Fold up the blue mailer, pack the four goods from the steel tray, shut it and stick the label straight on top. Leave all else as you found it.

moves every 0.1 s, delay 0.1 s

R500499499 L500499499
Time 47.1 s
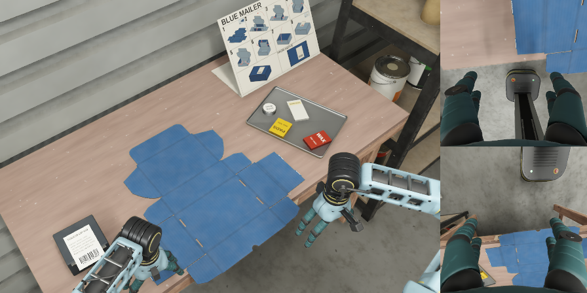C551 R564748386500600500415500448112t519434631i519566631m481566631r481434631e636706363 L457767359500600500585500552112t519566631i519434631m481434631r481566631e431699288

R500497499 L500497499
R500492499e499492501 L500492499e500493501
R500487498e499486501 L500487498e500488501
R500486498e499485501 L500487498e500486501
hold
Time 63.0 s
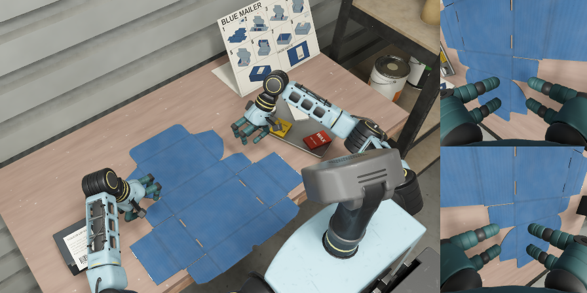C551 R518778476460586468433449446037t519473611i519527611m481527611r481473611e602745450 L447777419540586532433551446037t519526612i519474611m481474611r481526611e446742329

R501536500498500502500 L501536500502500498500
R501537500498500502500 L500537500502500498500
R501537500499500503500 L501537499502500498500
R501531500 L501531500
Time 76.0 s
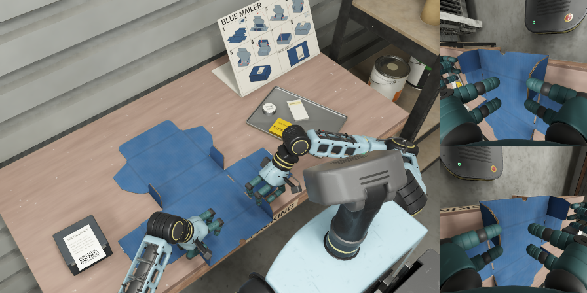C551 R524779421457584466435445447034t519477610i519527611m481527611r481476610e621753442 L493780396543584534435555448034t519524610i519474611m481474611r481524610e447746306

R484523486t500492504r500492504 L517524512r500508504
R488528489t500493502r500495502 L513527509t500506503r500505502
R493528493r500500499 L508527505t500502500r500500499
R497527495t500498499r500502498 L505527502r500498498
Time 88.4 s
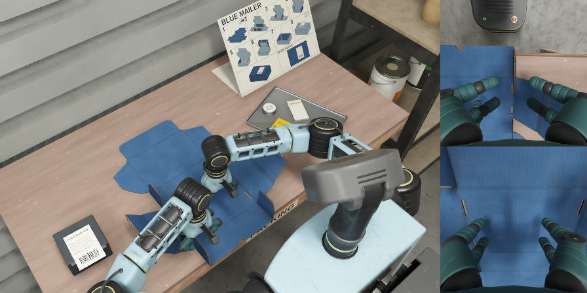C551 R496787432500600500422501437089t519447631i519553631m481553631r481447631e571736447 L482781393500600500423500437041t519529613i519472613m481472613r481528613e443734328

R502513500 L501504500
R502518501 L501506500
R502520501 L501508500
R502519500 L501508500
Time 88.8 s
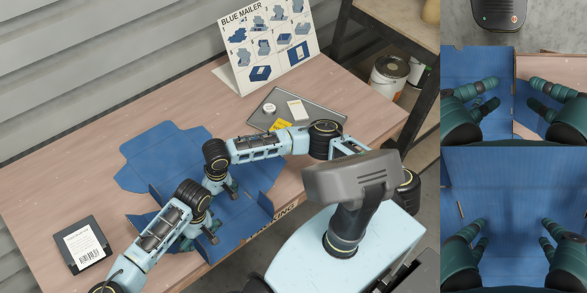C551 R496792432500600500422501437089t519447631i519553631m481553631r481447631e571738446 L482782393500600500423500437041t519529613i519472613m481472613r481528613e443734328

R501515500 L502508500
R501513499 L502508500
R501509500 L501506500
R501510500 L500505500
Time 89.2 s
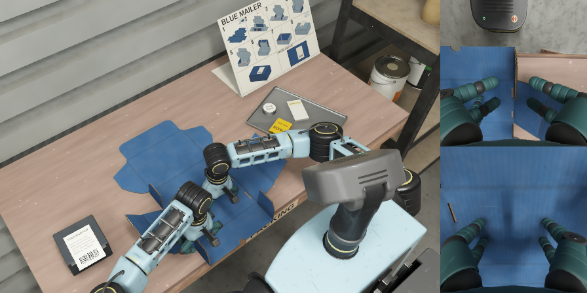C551 R496796432499600500422500437089t519447631i519553631m481553631r481447631e572740446 L483785393500600500422500437041t519529613i519472613m481472613r481528613e443736328

R501511500
hold
Rm500501500
Rt500500501r500501500
hold
Ri500502501m500502500
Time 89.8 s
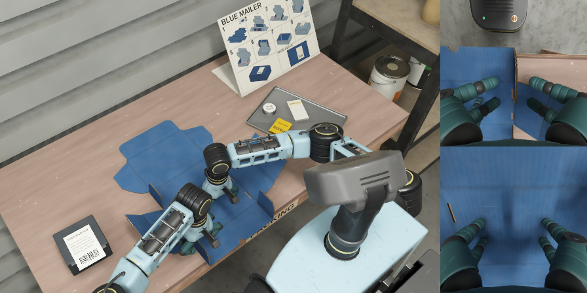C551 R496796432499600500422500437089t519447631i519552631m481552631r481446631e571740446 L483786393500600500422500437041t519529613i519472613m481472613r481528613e443736328

hold
hold
L500500501
hold
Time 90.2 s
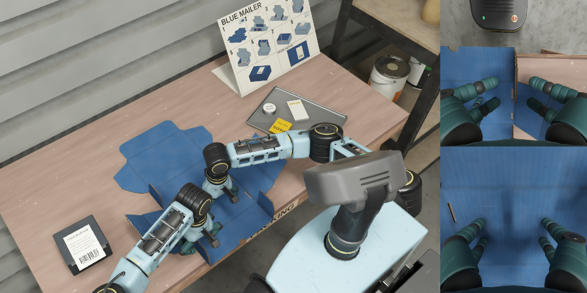C551 R496796432500600500422500437089t519447631i519553631m481553631r481447631e571740446 L483786393500600500423500437041t519529613i519472613m481472613r481528613e443736328

Ri500502500
hold
Rm500502500
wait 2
Rr500501501 Lt500493507i500505504m500505504r500495504
Ri500503500
Lt500493507
Rm500503500 Lt500492506i500505503m500505503r500495503
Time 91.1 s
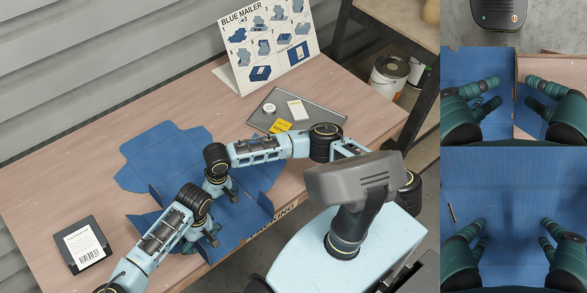C551 R496796432500600500422500437089t519447631i519553631m481553631r481447631e571740446 L483786393500600500423500437032t519523619i519475616m481475616r481525616e443736328

Lt500492505i500505503m500505503r500495503
Lt500492505i500506502m500505503r500495503
Lt500490503i500507501m500506503r500494503
Lt500487501i500509500m500506503r500494503
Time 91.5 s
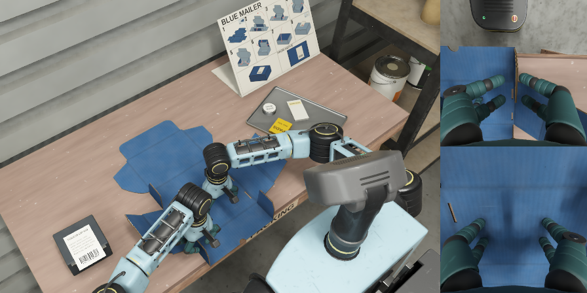C551 R496796432500600500422500437089t519447631i519553631m481553631r481447631e571740446 L483786393500600500423500437018t519514626i519481619m481480619r481520619e443736328

Rr500501500 Lt500485497i500509499m500506502r500494502
Lt500483494i500509498m500506502r500494502
Lt500483492i500510497m500503502r500497502
Lt500483491m500501503r500499503
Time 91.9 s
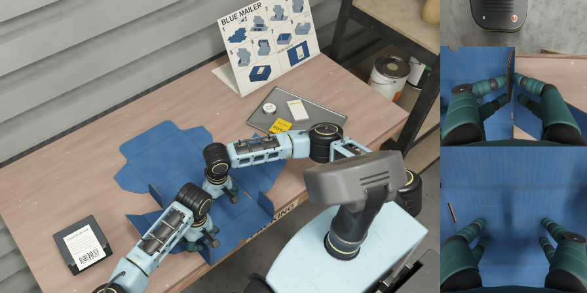C551 R496796432500600500422500437089t519447631i519553631m481553631r481447631e571740446 L483786393500600500422500437000t519501626i519486620m481486623r481513622e443736328

L500500501t500481489m500503502r500502503
Ri500504500 Lt500480486m500505502r500503503
L500500502t500480484m500506502r500504504
Rt500499500 L499499503i500513494r500504503
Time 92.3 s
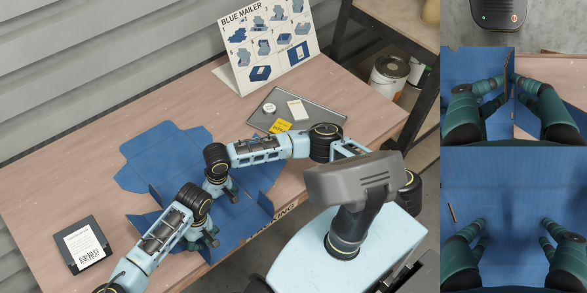C551 R496796432500600500422500437089t519447631i519553631m481553631r481447631e571740446 L483786393500600500422500437000t519499626i519484621m481485626r481515625e443736328

L497498505m500503502r500504503
L494496508
L491495512
Rm500503500 L488494515m500490503r500504503
